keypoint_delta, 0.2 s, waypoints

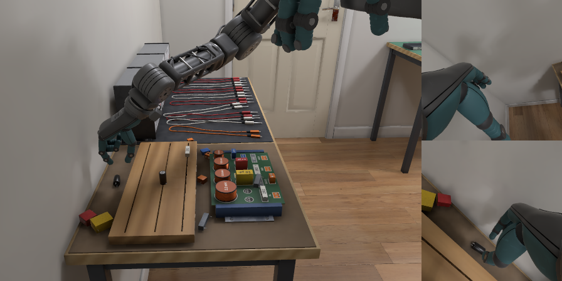R -238 437 757, -2 99 12, -99 0 -17, 15, tips 15 26 124, 15 69 125, 6 44 74, -10 40 66. L 118 54 339, 0 100 0, 90 0 43, 96, tips 15 12 123, 21 -106 124, 4 -106 125, -13 -107 122. Base. Camera 514, 0 45 89, 100 1 0

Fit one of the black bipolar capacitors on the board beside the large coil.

R483529504496499501505500502t500500500i500499500m500499500r500501499 L500500500501500500501500500 B500500500
